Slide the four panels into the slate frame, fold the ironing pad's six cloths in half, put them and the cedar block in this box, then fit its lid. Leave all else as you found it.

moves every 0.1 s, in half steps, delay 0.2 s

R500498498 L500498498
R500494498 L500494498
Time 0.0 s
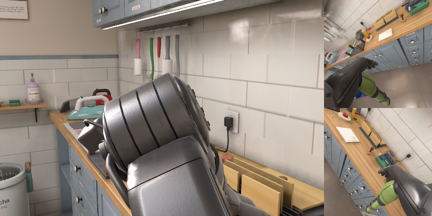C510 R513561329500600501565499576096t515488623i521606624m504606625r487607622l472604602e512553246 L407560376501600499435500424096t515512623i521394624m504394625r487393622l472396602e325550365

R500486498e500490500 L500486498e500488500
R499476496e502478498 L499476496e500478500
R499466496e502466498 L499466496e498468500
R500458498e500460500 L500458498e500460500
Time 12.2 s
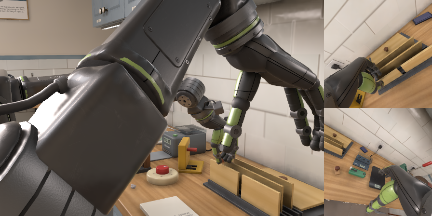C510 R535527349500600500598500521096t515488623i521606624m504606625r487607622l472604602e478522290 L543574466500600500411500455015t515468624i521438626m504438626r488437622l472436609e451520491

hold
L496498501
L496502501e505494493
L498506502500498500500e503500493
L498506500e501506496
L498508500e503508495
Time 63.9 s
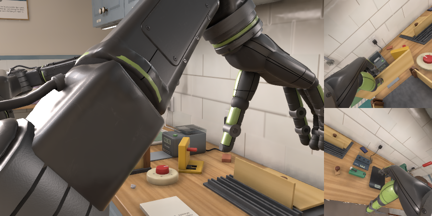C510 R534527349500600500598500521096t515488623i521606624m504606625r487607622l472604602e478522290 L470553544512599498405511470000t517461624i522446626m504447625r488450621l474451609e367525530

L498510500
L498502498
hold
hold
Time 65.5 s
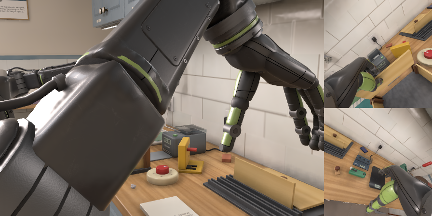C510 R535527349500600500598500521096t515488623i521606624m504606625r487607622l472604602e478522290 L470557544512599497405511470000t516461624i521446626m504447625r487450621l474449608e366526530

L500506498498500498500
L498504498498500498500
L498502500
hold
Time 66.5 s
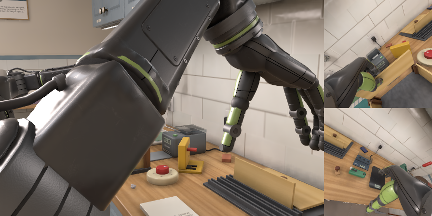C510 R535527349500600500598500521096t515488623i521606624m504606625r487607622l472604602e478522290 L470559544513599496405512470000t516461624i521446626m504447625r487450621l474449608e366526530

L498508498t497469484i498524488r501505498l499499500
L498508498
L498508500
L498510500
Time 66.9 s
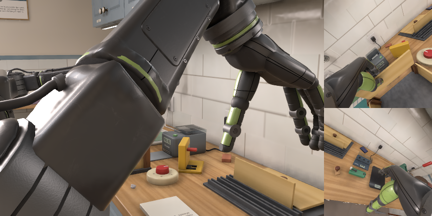C510 R535527349500600500598500521096t515488623i521606624m504606625r487607622l472604602e478522290 L470561544514599496405512471000t516461624i520446626m504447625r487450622l473448608e365527530

L498510498
L498510498
L500508498
L500508498
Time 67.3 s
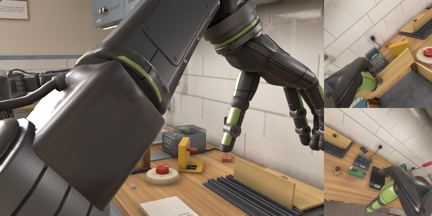C510 R535527349500600500598500521096t515488623i521606624m504606625r487607622l472604602e478522290 L470563544514599495405512471000t515461624i520446626m504447625r487450622l473448608e365527530

L498510498
L498510498
L498510498
L500510498
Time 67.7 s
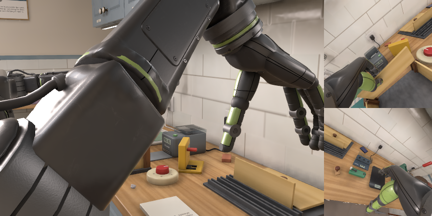C510 R535527349500600500598500521096t515488623i521606624m504606625r487607622l472604602e478522290 L470566544514599495405512471000t515461624i520446626m504447625r487450622l473448608e365527530

L500508498
L497508496
L497510496
L500510498t498470485r502506497
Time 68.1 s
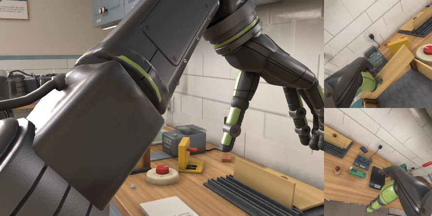C510 R534527349500600500598500521096t515488623i521606624m504606625r487607622l472604602e478522290 L470568544514599495405512471000t515461624i520446626m504447626r487450622l473448608e365528530

L500510498
L498510498
L498508498
L500508498
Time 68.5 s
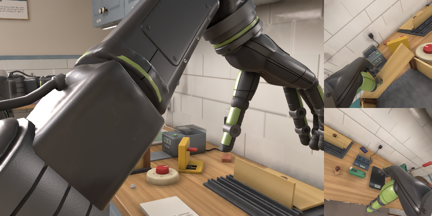C510 R534527349500600500598500521096t515488623i521606624m504606625r487607622l472604602e478522290 L470571544514599495405512471000t515461624i520446626m504447625r488450622l473448608e365528530

L500510498
L498510498
L498510498
L498514498
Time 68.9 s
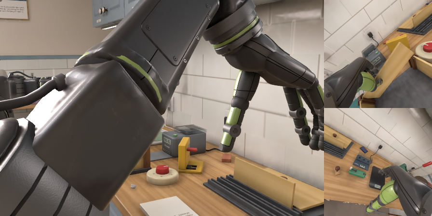C510 R534527349500600500598500521096t515488623i521606624m504606625r487607622l472604602e478522290 L470573544515599495405513471000t514461624i520446626m504447625r488450622l473448608e365529530

L500498500
hold
hold
Lt500470485r500505497
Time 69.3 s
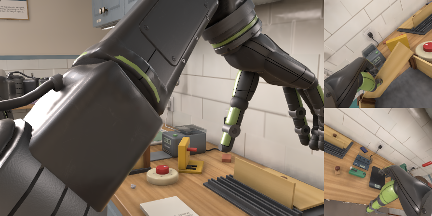C510 R534527349500600500598500521096t515488623i521606624m504606625r487607622l472604602e478522290 L470573544514599495405512471000t514461624i520446626m504447625r488450622l473448608e365529530

hold
hold
L498496498502502500500
L499492496502502502500
L499488496504500501500
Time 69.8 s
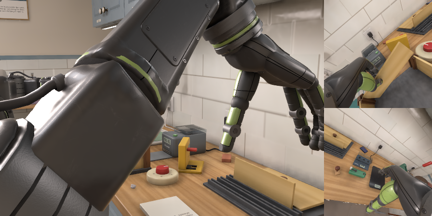C510 R534527349500600500598500521096t515488623i521606624m504606625r487607622l472604602e478522290 L470573544514599495405512471000t514461624i520446626m504447625r487450621l473448608e365529530

L499486496507500503500
L499484496509500503500
L501482496511500502500
L501482496511500504500
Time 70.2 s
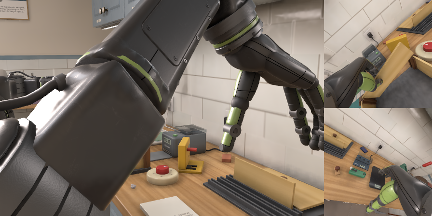C510 R535527349500600500598500521096t515488623i521606624m504606625r487607622l472604602e478522290 L471570544512599499405512472000t514461624i520446626m504447625r487450621l473448608e365528530

L501482494511500504500
L499484494511500504500
L499484496511500504500
L499484496509500505500
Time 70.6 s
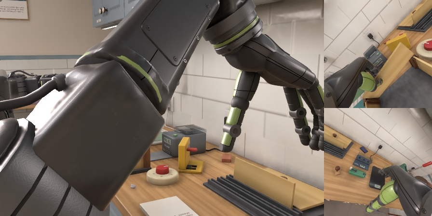C510 R535527349500600500598500521096t515488623i521606624m504606625r487607622l472604602e478522290 L471567543510599506405511472000t514461624i520446626m504447625r487450621l473448608e367528530

L499484494509500505500
L499484494511502504500t501470485i499524488r501504498
L501484496511502502500
L499486494509500503500
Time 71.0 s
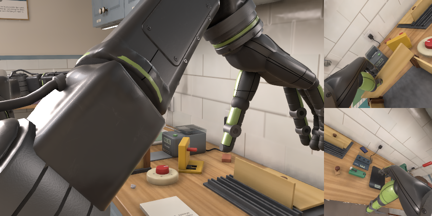C510 R535527349500600500598500521096t515488623i521606624m504606625r487607622l472604602e478522290 L471565542506599514404510473000t514461624i520446626m504447625r487450621l473448608e369527531

L499486494509500505500
L499486496511500504500
L499486496511500504500
L499486496509500505500
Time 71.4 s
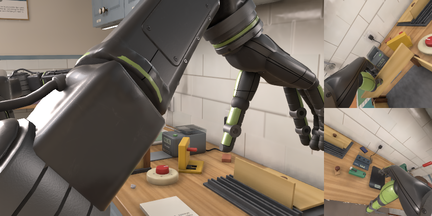C510 R535527349500600500598500521096t515488623i521606624m504606625r487607622l472604602e478522290 L471562542503597522404509474000t515461624i521446626m504447625r487450621l473448608e371526531

L499486496509500505500
L498486498511500504500
L498486500511500502500
L496492503507500503500
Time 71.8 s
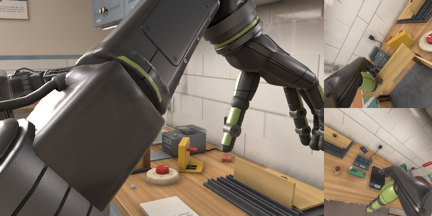C510 R535527349500600500598500521096t515488623i521606624m504606625r487607622l472604602e478522290 L471559542500596528404508475000t515461624i521446626m504447625r487450621l473448608e373526531

L495498505
L493502507
L493502507
hold
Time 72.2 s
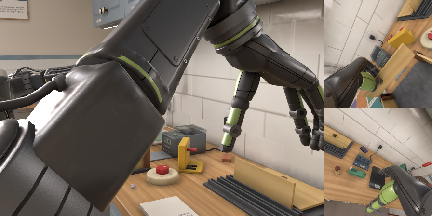C510 R535527349500600500598500521096t515488623i521606624m504606625r487607622l472604602e478522290 L471558543498595532403507475000t515461624i521446626m504447625r487449621l473448608e373526531

L498500500
hold
L498498500502500500500
hold
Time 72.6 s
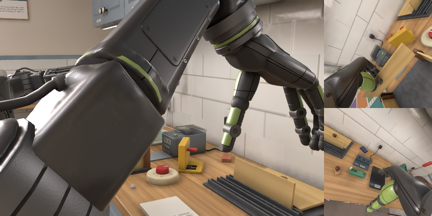C510 R535527349500600500598500521096t515488623i521606624m504606625r487607622l472604602e478522290 L471559544498595532403507475000t515461624i521446626m504447625r487449621l473448608e372526531

hold
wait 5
L498496498498498500500
hold
hold
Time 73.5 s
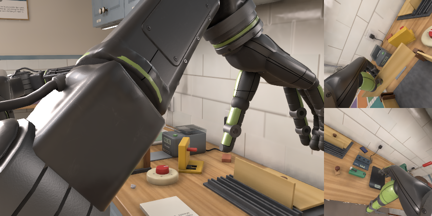C510 R535527349500600500598500521096t515488623i521606624m504606625r487607622l472604602e478522290 L470559544498595532404507474000t515461624i521446626m504447625r487449621l473448608e373526531

L498496500500498500500
L498496500500496500500t502470485r501504498
L498498498
L500498498500498498500
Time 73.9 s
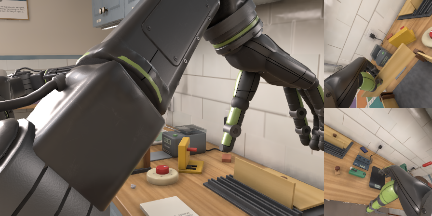C510 R535527349500600500598500521096t515488623i521606624m504606625r487607622l472604602e478522290 L470559544498595531404507473000t515461624i521446626m504447625r487449621l473448608e373526531

L498500498498496498500
L498500498
L498500498
L498502498
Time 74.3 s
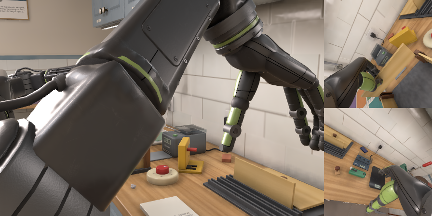C510 R535527349500600500598500521096t515488623i521606624m504606625r487607622l472604602e478522290 L471559543498595530405507471000t515461624i521446626m504447625r487449621l473448608e373526531

L498504498
L498504498
L498504500
hold
